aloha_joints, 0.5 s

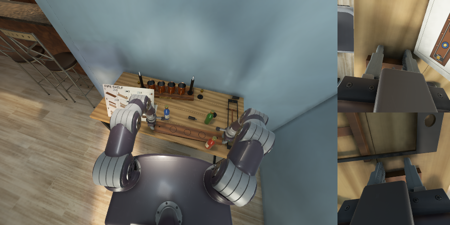R joints 31 77 28 59 -1 15 67, 410 -401 13, 0 -1 -100, -99 12 0, 41. L joints -1 79 28 56 0 17 85, 479 183 13, 1 0 -100, 99 -12 1, 40. Torso joints 887. Base. Camera 14 5 969, 54 5 -84, 9 -100 0
[-0.014, 1.371, 0.480, 0.979, -0.007, 0.304, 1.475, 0.42, 0.543, 1.348, 0.495, 1.024, -0.024, 0.265, 1.169, 0.43, 0.887, 0.000, 0.000, 0.000]

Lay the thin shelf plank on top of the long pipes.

[-0.014, 1.317, 0.496, 1.020, 0.009, 0.299, 1.463, 0.42, 0.516, 1.294, 0.512, 1.070, -0.005, 0.262, 1.177, 0.43, 0.887, 0.000, 0.000, 0.000]
